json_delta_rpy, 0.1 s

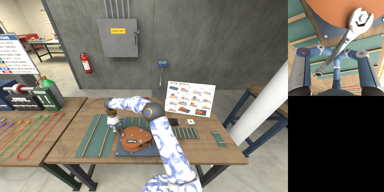R 524 365 67, 1 2 -100, -68 73 1, 13, tips 0 -20 132, 5 9 133, -9 9 131. Base. Camera 26 152 745, 80 0 -60, -1 -100 0

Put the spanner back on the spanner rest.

{"arm": {"position": {"x": 0.5, "y": -1.0, "z": 0.0}, "rotation": {"roll": 0.0, "pitch": 0.0, "yaw": -0.8}, "grip": 0.00}}
